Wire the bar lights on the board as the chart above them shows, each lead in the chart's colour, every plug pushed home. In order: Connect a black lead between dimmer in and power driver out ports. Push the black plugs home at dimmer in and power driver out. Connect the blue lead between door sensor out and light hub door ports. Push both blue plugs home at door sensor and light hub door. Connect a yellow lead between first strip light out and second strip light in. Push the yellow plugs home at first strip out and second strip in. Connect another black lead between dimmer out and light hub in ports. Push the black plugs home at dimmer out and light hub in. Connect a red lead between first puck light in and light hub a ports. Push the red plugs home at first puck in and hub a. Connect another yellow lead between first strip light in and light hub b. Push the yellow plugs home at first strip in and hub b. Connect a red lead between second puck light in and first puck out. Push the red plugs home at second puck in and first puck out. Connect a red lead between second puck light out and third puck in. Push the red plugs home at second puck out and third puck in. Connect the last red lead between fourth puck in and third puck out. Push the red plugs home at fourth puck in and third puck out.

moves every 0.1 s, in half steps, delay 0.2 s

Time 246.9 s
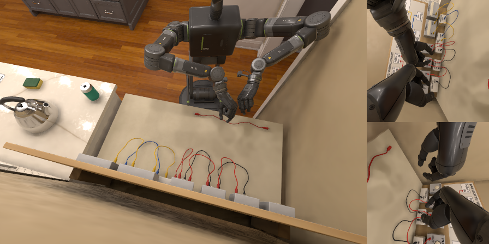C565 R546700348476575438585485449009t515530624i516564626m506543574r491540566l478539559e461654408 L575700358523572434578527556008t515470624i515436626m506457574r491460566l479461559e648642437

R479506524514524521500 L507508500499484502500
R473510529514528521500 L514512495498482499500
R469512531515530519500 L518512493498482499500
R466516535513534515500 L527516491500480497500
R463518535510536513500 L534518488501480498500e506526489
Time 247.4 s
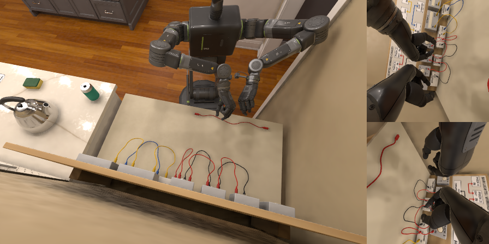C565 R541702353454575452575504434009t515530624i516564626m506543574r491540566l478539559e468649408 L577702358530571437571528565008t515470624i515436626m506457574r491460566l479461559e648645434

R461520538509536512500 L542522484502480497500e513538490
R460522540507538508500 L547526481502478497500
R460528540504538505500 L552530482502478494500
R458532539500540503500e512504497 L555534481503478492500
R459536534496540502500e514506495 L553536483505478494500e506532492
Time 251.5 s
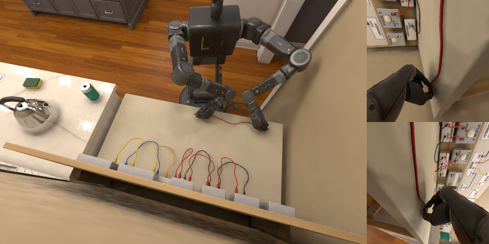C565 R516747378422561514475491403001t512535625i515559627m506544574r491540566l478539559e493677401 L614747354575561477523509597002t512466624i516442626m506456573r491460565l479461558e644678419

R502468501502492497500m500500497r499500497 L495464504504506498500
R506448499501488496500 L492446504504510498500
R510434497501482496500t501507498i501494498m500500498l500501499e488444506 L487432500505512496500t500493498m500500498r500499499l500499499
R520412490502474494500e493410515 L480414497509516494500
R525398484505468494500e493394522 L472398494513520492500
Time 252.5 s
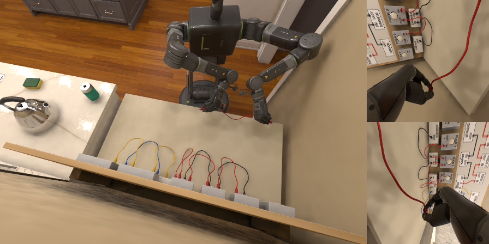C565 R523717372426567489511497401001t513534624i516558626m506544568r490541561l479540555e486650406 L607717352574560469545491589002t514466625i516443626m506456568r490459561l478460555e647661425

L500488500501504498500
hold
L499498502
hold
hold
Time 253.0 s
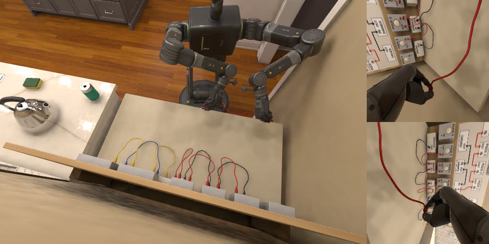C565 R525712372429568484520498402001t513534624i516558626m506544568r490541561l479540555e482646408 L606712352573560467550487586002t514466625i516443626m506456568r490459561l478460555e648657428

hold
R496500502
hold
hold
hold
hold
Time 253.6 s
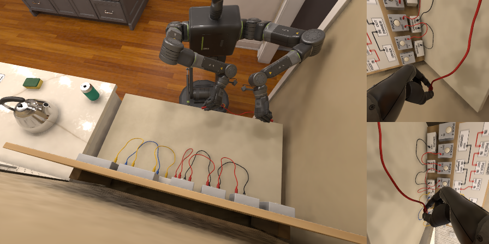C565 R524712372429568484520498402001t513534624i516558626m506544568r490541561l479540555e482646408 L606712352573560467550487586002t514466625i516443626m506456568r490459561l478460555e648657427

B503499500
B510496500
B521492501
B533488501
B543484501
B550481501
B555480501
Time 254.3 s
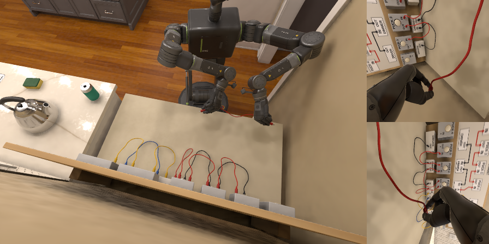C565 R522712365429568484520497402001t513534624i516558626m506544568r490541561l479540555e479646400 L604711345573560466550488586002t514466625i516443626m506456568r490459561l478460555e645657419

B558479501
B558478501
B556479501
B552481501
B545484501
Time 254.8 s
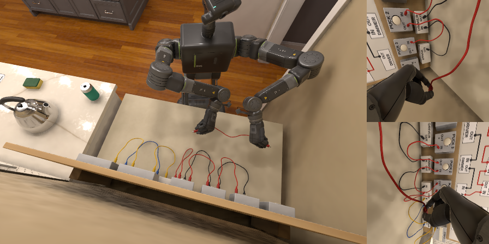C565 R512713334429568484520498402001t513534624i516558626m506544568r490541561l479540555e469646371 L594712315573560467549487586002t514466625i516443626m506456568r490459561l478460555e635657391

B536487501
B524491500
B513495500
hold
hold
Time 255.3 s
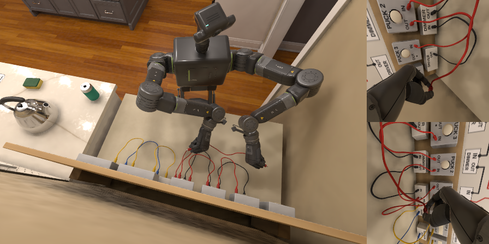C565 R504713312429568484520498402001t513534624i516558626m506544568r490541561l479540555e462645349 L587712293573560468549487586002t514466625i516443626m506456568r490459561l478460555e628657370

R499498502
hold
hold
hold
hold
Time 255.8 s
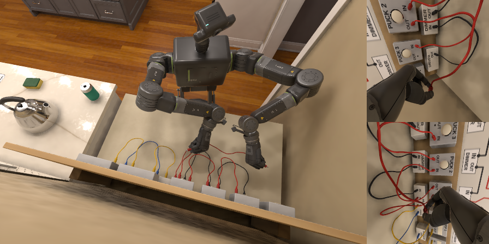C565 R504712312429568483520498402001t513534624i516558626m506544568r490541561l479540555e461646348 L587712293573560467549488586002t514466625i516443626m506456568r490459561l478460555e628657368

hold
hold
hold
hold
hold
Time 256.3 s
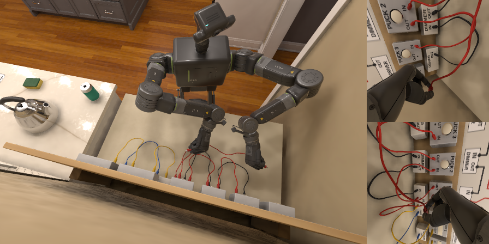C565 R504712312429568484520498402001t513534624i516558626m506544568r490541561l479540555e461646348 L587712292573560467549488586002t514466625i516443626m506456568r490459561l478460555e628657368

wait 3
R512488497497492498500 L504488491501508498500
R529480492495484496500 L513480480505516496500
R548472486493476492500 L520472470510524493500
R559470482492472491500 L521470469514530491500
R564470476492470491500 L520470467517532488500
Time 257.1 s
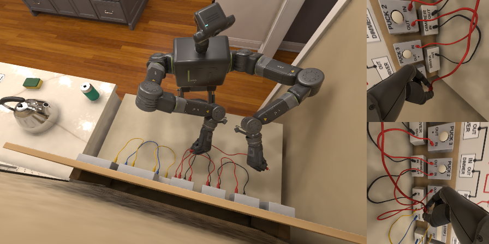C565 R508710310431569477527495404001t513534624i516558626m506544568r490541561l479540555e462645348 L588710289572560464555484582002t514466625i516443626m506456568r490459561l478460555e629657370

R565476474493470492500e516496502 L516474469518532486500
R566482472493470492500e519498502 L511482476517532485500
R566486470493470492500 L507484478515532484500
R568490466492470491500 L506490482513532482500
R569492465492468491500 L503492482513534482500
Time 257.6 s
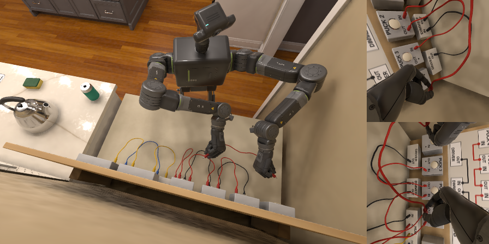C565 R526704302444571457550487414001t513534624i516558626m506544568r490541561l479540555e465643349 L593704281567558453572466561002t514466625i516443626m506456568r490459561l478460555e631654373

R572496462492468491500 L501496486511534483500
R571500459490468490500e519522492 L498500486508536486500e500500500
R573506457488466489500e514542485 L498504486504538491500e504506501
R570510455486464489500e507558478 L499508484502538497500
R564516453487466488500e501564478 L497514485502538504500
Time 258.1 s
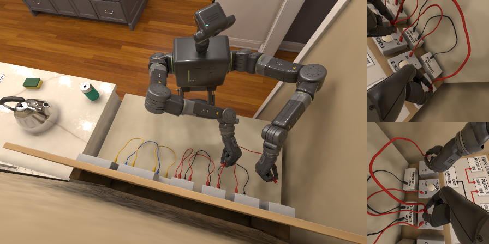C565 R545704292463571440570478432001t513534624i516558626m506544568r490541561l479540555e470648347 L593704276559554440580451534002t514466625i516443626m506456568r490459561l478460555e630654372

R556516452487468488500e500568480 L495514481500538510500
R547518455487470488500e495574481 L495514481499534517500
R537520458488472489500 L496514482499532522500
R529520459490474487500 L496514482499530524500
R523518463490476487500 L497516480499528527500
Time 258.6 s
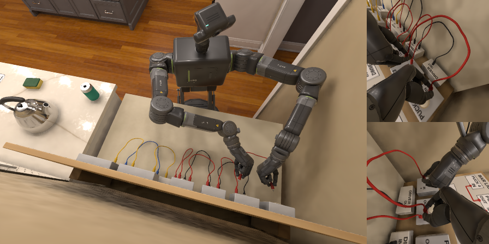C565 R561708279488566426583465456001t513534624i516558626m506544568r490541561l479540555e471663342 L592708271533558426591458507001t513466625i516443626m506456568r490459561l478460555e633660373

R518520466490478487500 L497516478503526530500
R514520468490480487500 L495516476503526530500
R508518473491484488500 L496514479503522525500
R503514480494486491500 L495512484501518521500
R501508486496490495500 L496506489502512514500
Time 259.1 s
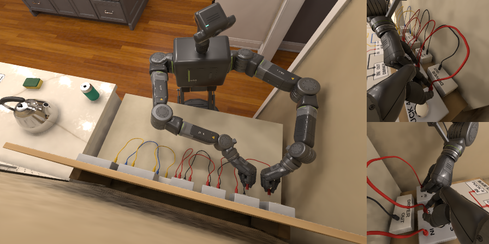C565 R568713270509559420585454475001t513534624i516558626m506544568r490541561l479540555e469676340 L590713265500563423597481484001t513466625i516443626m506456568r490459561l478460555e634673370

R500504493498494496500 L496502495501508508500
L498498499
R499498502498498499500 L497498500500500503500
hold
L499498502500500500500
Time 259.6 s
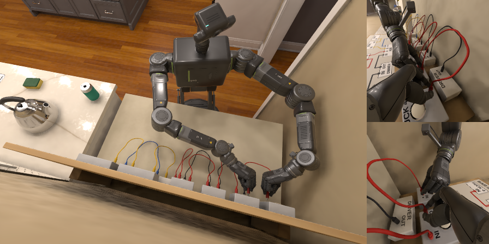C565 R569715267516557420585450482001t513534624i516558626m506544568r490541561l479540555e469683340 L589715262487564424597491476001t513466625i516443626m506456568r490459561l478460555e631679366

hold
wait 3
R499496502
R499494502
hold
hold
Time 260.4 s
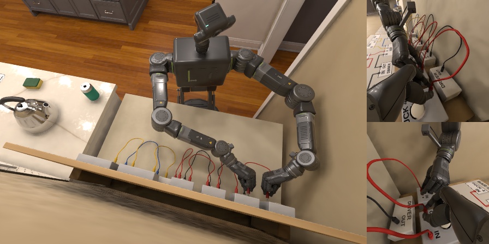C565 R569715266517557420585450482001t513534624i516558626m506544568r490541561l479540555e468683340 L590715262487564424597491476001t513466625i516443626m506456568r490459561l478460555e630680366

hold
R498498503
R498498503500502500500t501511497i502490497m500500499r500500499l500500499 L497496500t500489497i502510497r500499499l501500499
R496498499501506498500t501513496i502488496m500500497r500501497l500501498 L496496499501498498500t500487496i502512496m500500497r500499498l501499498
R497498498501510498500 L494498495i502513495r500499497
R495498496503512500500m500500497r500501497l500501498 L494498495504498498500m500500497l500499498
R495498496t503513497m500501498l500501498 L495498494m500499498r500499497l500500498
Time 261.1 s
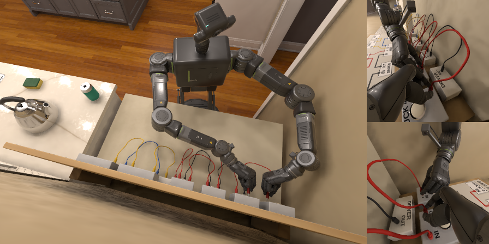C565 R569715266516557419584450481001t512535624i516557626m506544567r490541560l478541554e469683340 L589715262488564424597491477001t512465625i516443626m506456567r490458560l479459554e630679366

R495496494500504500500m500501498r500501498e507510500 L495496494t503487496i502512496m500499498l500500498
R493496492e504514501 L495496494m500499498
R493498492 L496496492
R492496491 L497496490
R493498492t503514496i502487496m500500499l501500499 L497498490
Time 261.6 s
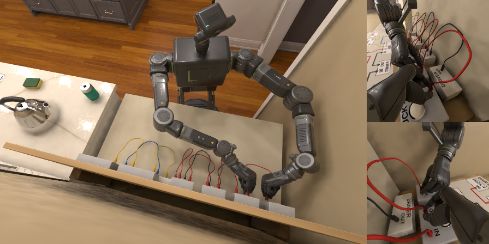C565 R568715265511558419583450475001t511535625i516557626m506545564r490543556l478542552e471684340 L589715260489566426597491478001t512465624i516443626m506455563r490457556l478458551e628679363

R492498491t503516494i503485494 L498496489t501485495i502515495
R490500490t503519493i503483493 L498496489t502483494i503517493
R490500490t503521492i503481492 Lt502481493i503519492
R492500491t503523491i502479491 L499498492t503479492i504521491
Rt503524490i501477489 L498498493t503476491i504522490
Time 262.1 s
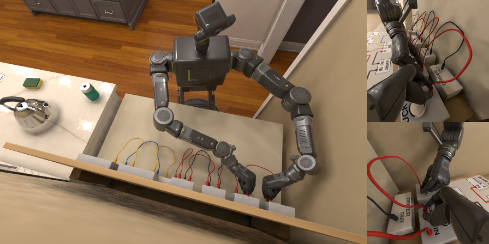C565 R567715263511558419583450476001t513535624i518557626m506545563r490543556l478542551e470685341 L589714258489566426597491477001t513465624i516444626m506455563r490457556l478458551e625679361

R498498499 L497498498t503475490i505523489
Rt502512496i499487495 L496498499t501487496i502512496
Rt501500500i501500500 Lt501500500i499500500
R498496499t501499500i501501500 Lt500501500i500499500
Rt501499500i501502500 Lt500501500i500498500
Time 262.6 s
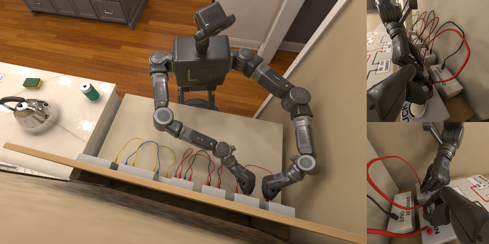C565 R567715263511558419583450475000t512536624i520557626m506545563r490543556l478542551e470685341 L589714258489566426597491477001t513465624i516444626m506455563r490457556l478458551e625679361

Rt501498500i500502500 L497498500t500502500i500498500
Rt501498500i500503500 Lt500502500i500497500
Rt501495500i498506500m500499504r500499502l500498503 Lt501506500i499494500m500502503r500500503l500501501
Rt501497500i497504500m500498507r500498506l500499503 Lt501503500m500501504r500501504l500502505
Rt501498500m500499508r500499505l501498506 Lt501501500m500501508r500502507l500501504
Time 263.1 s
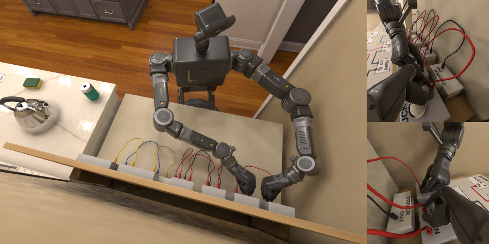C565 R567715262511558419583450475005t513533624i521560626m506545563r490543556l478542551e470684340 L588715257489566426597491478005t513468625i516441626m506455563r490457556l478458551e625679361

Ri497500499m500500506l500499504 Lm500499505l500501503
Rt501500500i497500499m500500505r500500502l500500503 Lt501499500m500500503r500499503l500500502
Rr500500502l500500502 Lm500500502r500500502
Rr500500502 Lm500500502r500500502l501500502
Rr500500502 Lm500500502
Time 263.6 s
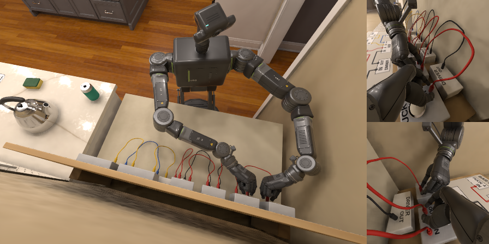C565 R567715262511558419583450475009t514530624i516564625m506543572r490541562l478540557e470684341 L589715257489566425597491478010t514471625i515436626m506456570r490459563l478460556e625679362

Rr500500502l500500501 Lm500500502r500501501l500500502
R498498503500498500500 L498498503m500500502r500501501l500500502
R498500509504492498500r500499501 L500500507506500499500
R499502512510484497500r500499501l501499501 L503502510512500497500
R497500510 L501498508
R498498506504494498500
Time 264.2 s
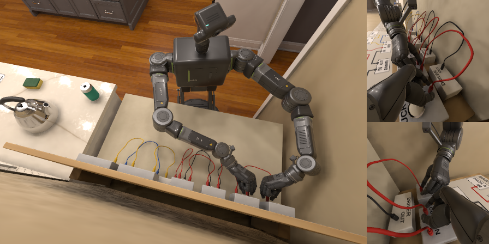C565 R567715263514559421584450477009t515530624i515564625m506543574r490541565l478540559e470684340 L589715258489568427597491477010t515471625i515436626m507456574r490460566l478460559e625679362

hold
Rt500502500i500498500 Lt500496500i500505500
Rt500504500i500496500 Lt500494500i501507500
Rt500504500i500496500 Lt500494500i501508500
Rt500504500i500495500 Lt500494500i501508500
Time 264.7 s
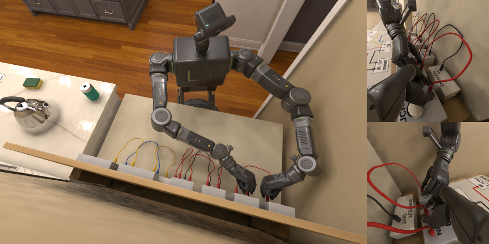C565 R567716264518562423584450480007t515531624i515563625m506543574r490540566l479539560e468684340 L589715259490570429597491477007t515469625i515438626m507456574r490460566l478460560e624678361

Rt500504500i501495500 Lt501491497i502510496
Rt500499500i501495500 L499498502t503474489i505526487m500500498r500500498l501500498
Rt501508497i502492497l500500499 Lt505460478i508539475m500500497r500500497
Rt503526489i504476488m500500497r500500497l500500498 Lt506457474i509541472m500500497l501500497
Rt505540479i507464478l500500497 Li510542472m500500497r500500497
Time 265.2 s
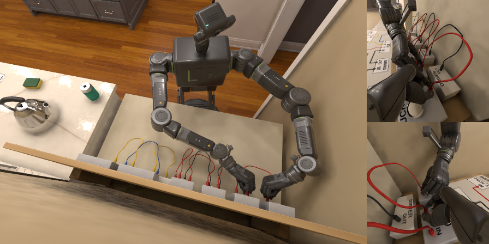C565 R567716264518562423584450480003t515533625i516558626m506543574r490540566l479539560e468684340 L589715259490570429597491477000t515465624i516443626m507456573r490460565l479460559e624678361

R498496503t506542476i507462475m500500497r500500497l501500497 Lt507458475m500500497r500500497l500500498
Ri507462475m500500497r500500497 Lt507460477i510544471m500500497r500500497l500500498
R497494500t506534482i506467481m500500497r500500497l501501497 L496494502t507462477i511545470m500500497r500500497l500500498
R496494495t505527488i505474487m500500497r500500497 L494492498
R493494492t504519493i503481492m500500497r500500497l500500498 L495492494m500500497r500499497l500499498e484492485
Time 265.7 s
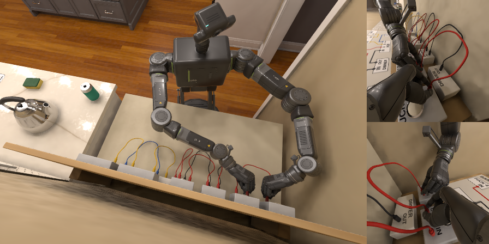C565 R567716264518562423584450479000t514537623i517557625m506543570r490540562l479539556e468684340 L589715259490570429597491477000t514461623i516441626m507456568r491460561l479460555e624678361

R490496487t503523491i504478490m500500497r500501497l500500498 L497494488500500500500
R486498482t503527488i505473487m500500497l500500498 L498494483500500500500t506462478m500500497l500499498
R484500478t503532484i506470483m500500497l500501498 L497496478m500499498r499499499l500499498
R483500477t504535482i507466480m500501498r499501498 L497496478
R482502474t504538478i508463476m500501498l500501499 L497496478
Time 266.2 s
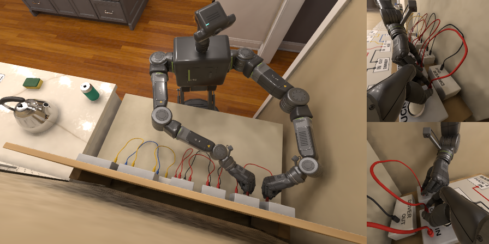C565 R567715263519562424584450480000t517537624i517557625m507544565r491541558l479540552e469683340 L590715258489571430597491476000t515461623i516440626m507456564r491459557l479459552e621677359

Rt504539477i508462475m500501499r499501499l500501499 Lt505464479i510546471m500500499r500498499
R484500478r500502499 Lt505462477
R485500481l500501500 L496496482
L497496485
R492498491 L494498495
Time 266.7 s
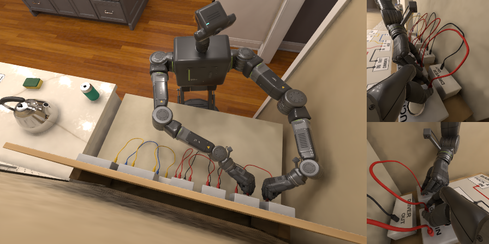C565 R567715262520562424584450481000t518538623i517557625m507545563r490543556l478541551e469684340 L589715256489571431597492476000t517459623i516439626m507455563r490457556l478458551e618678356

R497498500t502530485i506469482 L492500507t502471485i506538481
R499496502t500511496i501488496 L493500510t501489496i502514496
R496496502t501500500i500501500 L492498507t501500500i500499500
Rt500499500i500501500 Lt501500499i500497500
Rt501499500i501501500 Lt500500499i499497500
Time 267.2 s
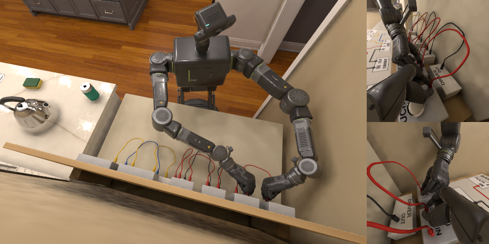C565 R567715262519562424584450480000t517537623i516558625m507545563r490543556l478542551e469683340 L589715257489570430597491477000t517461624i516439626m507455562r490457556l478458551e621678358

Rt500498500i500501500 Lt500500499i499497500
Rt500497499i500503499 Lt500504500i500496500m500500502r500501501l500501501
Lt499505500i500499499m500503504r500500503l501502503
Rt500498500 Lt498506501m500500505r500501504l500502505
Rt499498501m500499503r500498502l500499502 Lt498504501i499502500m500500506r500502507
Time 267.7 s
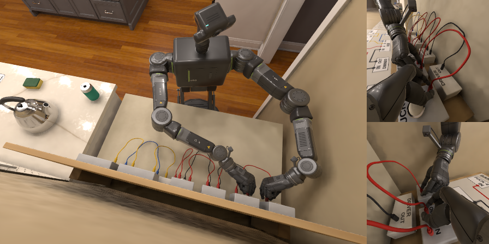C565 R567715262518562423584450479005t518534623i516562625m507545563r490543556l478542551e469683340 L588715257489570430597491477006t517466623i516434626m507455563r490458557l478459551e622678359

Rt498498501i499500501m500499507r500499504 Li499501500m499500507
Ri499500501m500498507r500498507l501498506 Lt499500500r500501505l501500502
R499498502m500500505l501499503 Lr500500502
Rt499499501m499501504r500500504 Lm500499502r500500502l501500502
Rr500500502l500500502 Ll500500502
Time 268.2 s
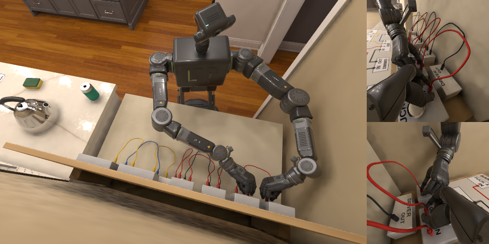C565 R567715262518562423584450479007t516531624i515563625m507543570r490541561l478540555e469683340 L589715257489570430597491477009t515471624i515436626m506457572r490460565l479461557e622678359

Rm500500502r500500502
Ri500501500m500500502r500500502
Rr500500502l500500502 Ll500500501
R498492506m500500501r500499501 L498492506
R498484513 L499484512
R493472525l501499501 L499472522
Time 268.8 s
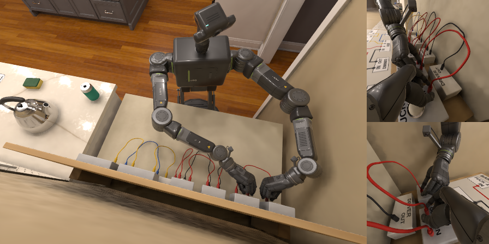C565 R567715262518562423584450479009t515530625i516564626m506544574r490541566l478540558e469683340 L589715257489570430597491477010t515470624i515436626m506456574r490460566l479461559e622678359

R488458539 L497460530
R478448551e463452499 L493452535
R470442563 L489446537e523470523
R462442567 L487448538
R456444567 L484450538
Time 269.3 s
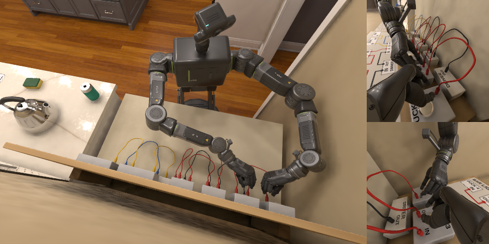C565 R565706271518561423584450480009t515530625i516564626m506544574r490540566l479539560e463677340 L588707263490570429597491477010t515470624i515436626m506456574r490460566l478461560e627674364

R455446569 L482454537
R455450572 L484454538
R463454565e455456516 L487460538
R474464553 L492468534
R488478536 L496478525
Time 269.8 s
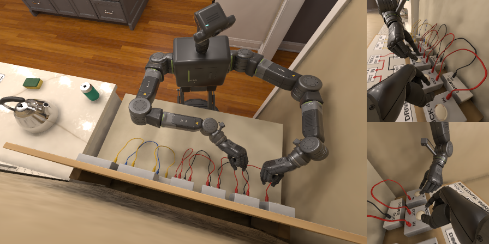C565 R554693288518561423584449480009t515530625i516564626m506544574r490540566l479539560e449666342 L585695272490570429597491477010t515470624i515436626m506456574r490460566l478461560e633668370

R495490519
L498496503
hold
hold
hold
